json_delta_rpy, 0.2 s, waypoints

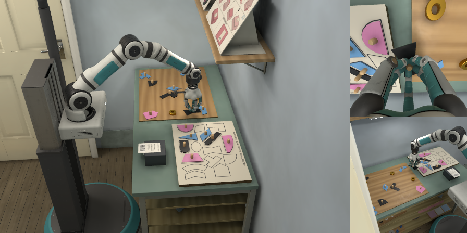R 655 228 89, 1 0 -100, 83 56 1, 10, tips 0 -12 147, 13 -4 146, 8 12 147, -8 10 146, -11 -3 147. Base. Camera 432 -1518 1353, 5 80 -60, 100 -7 -1

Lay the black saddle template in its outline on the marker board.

{"arm": {"position": {"x": 12.9, "y": -53.2, "z": -0.1}, "rotation": {"roll": -0.2, "pitch": 0.0, "yaw": -0.5}, "grip": 0.00, "thumb": {"thumb_x": 0.0, "thumb_y": 13.6, "thumb_z": -8.1}, "index": {"index_x": -17.6, "index_y": 6.1, "index_z": -12.1}, "middle": {"middle_x": -12.1, "middle_y": -17.9, "middle_z": -13.0}, "ring": {"ring_x": 10.0, "ring_y": -14.5, "ring_z": -10.5}, "little": {"little_x": 19.1, "little_y": 5.1, "little_z": -12.1}}, "base": {"forward": 0.0, "left": -0.2, "turn_left": 0.0}}
